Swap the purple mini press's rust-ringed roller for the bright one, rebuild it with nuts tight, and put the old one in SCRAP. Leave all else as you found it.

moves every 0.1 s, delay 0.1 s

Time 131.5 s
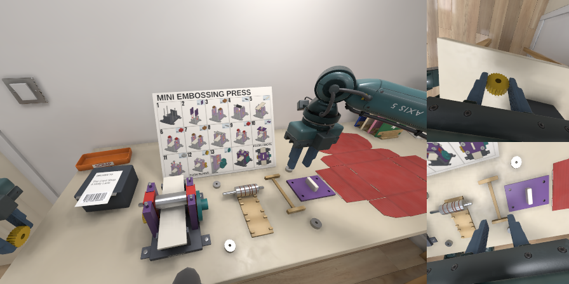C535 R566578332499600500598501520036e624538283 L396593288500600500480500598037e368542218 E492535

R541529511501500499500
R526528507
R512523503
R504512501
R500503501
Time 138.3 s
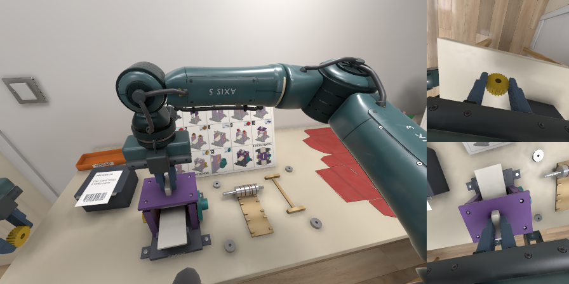C535 R477572307500600500598500520011e552521316 L397593288500600500480500598037e368542218 E492535

R500503501499501500500
hold
R500502500499499500500
hold
R501502499500501501500
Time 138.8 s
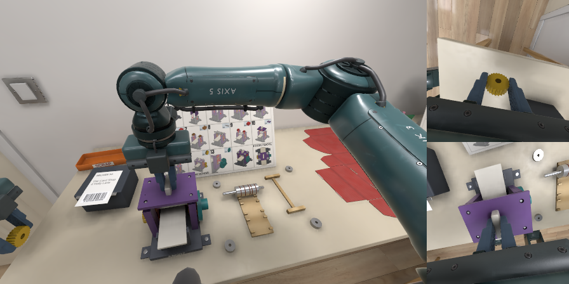C535 R477572307501600500598500520011e552521316 L397593288500600500480500598037e368542218 E492535

R501502500
R501502500499500500500
hold
hold
R501502501
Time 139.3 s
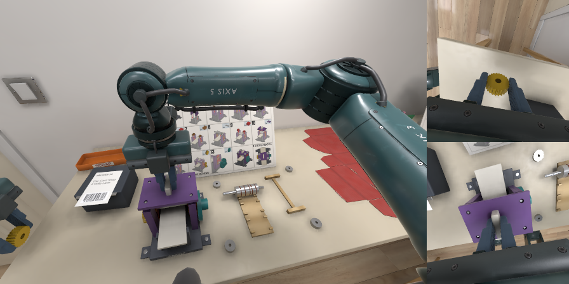C535 R477572307500600500598500520011e552521316 L397593288500600500480500598037e368542218 E492535

R501502501499501500500
R501502500499500500500
R500502499
R501502499
R502502499499501501500
R501502500499500500500
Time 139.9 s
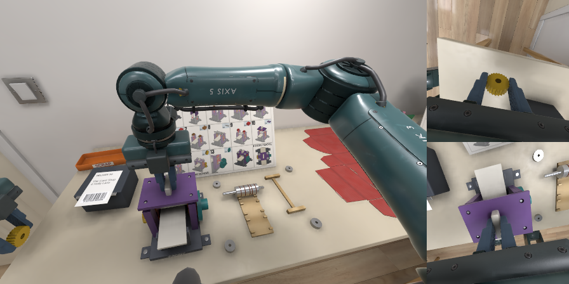C535 R477572307500600500598500520011e552521316 L397593288500600500480500598037e368542218 E492535

R500502501499499500500
hold
R501502501499500500500
hold
hold
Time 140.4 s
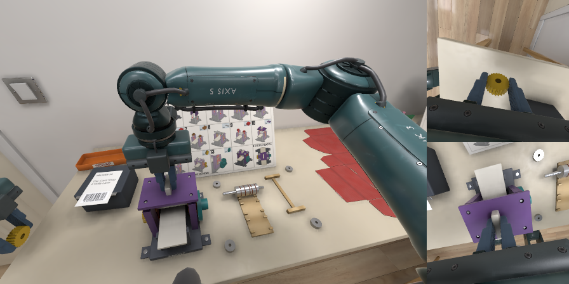C535 R477572307500600499598500520011e552521316 L397593288500600500480500598037e368542218 E492535

R501502500500502501500
R502502501
R502502501499499500500
R501503501499498499500
R500503501500500500500
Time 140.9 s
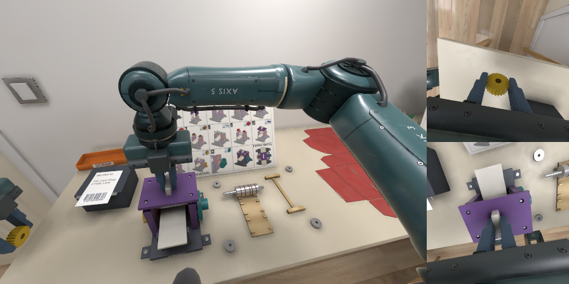C535 R477572307500600499598500520011e552521316 L397593288500600500480500598037e368542218 E492535

R499502500500502500500
R500502499500500501500
R501501499500498501500
R501499500
R501499501500500499500
